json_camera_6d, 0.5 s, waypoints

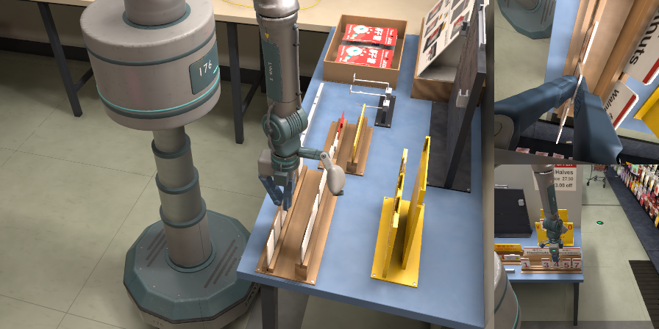R 92 94 1308, 4 74 67, 95 17 -25, 2. Base. Camera 1044, -4 -74 -67
{"arm": {"position": [0.092, 0.094, 1.308], "rotation": [0.296, -0.652, 0.698, 0.954, 0.167, -0.248], "gripper": 0.002}, "base": [0.000, 0.000, 0.000]}

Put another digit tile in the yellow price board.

{"arm": {"position": [0.100, 0.020, 1.239], "rotation": [0.295, -0.651, 0.699, 0.954, 0.162, -0.252], "gripper": 0.000}, "base": [0.000, 0.000, 0.000]}
